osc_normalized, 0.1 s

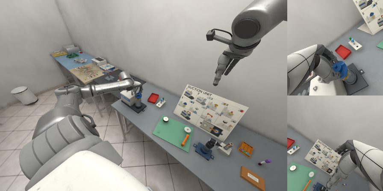R 618 56 530, 0 0 -100, 100 0 0, 104, tips 9 -10 133, 25 112 135, 7 113 135, -11 113 131. L 603 535 187, 0 0 -100, -100 1 0, 28, tips 15 -27 134, 25 -72 135, 7 -71 135, -11 -47 60. Base. Camera 121 58 741, 58 49 -65, 65 -76 0

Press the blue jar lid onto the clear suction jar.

[0.000, 0.000, 0.000, 0.000, 0.000, 0.000, -1.00, 0.000, 0.000, 0.000, 0.000, 0.000, 0.000, 0.000, 0.000, 0.000, 0.000, 0.000, 0.000, 0.000, 0.003, -0.002, -0.008, -0.006, -0.011, 0.74, 0.000, 0.000, 0.000, 0.000, 0.000, 0.000, 0.000, 0.000, 0.000, 0.000, 0.000, 0.000, 0.000, 0.000, 0.000]
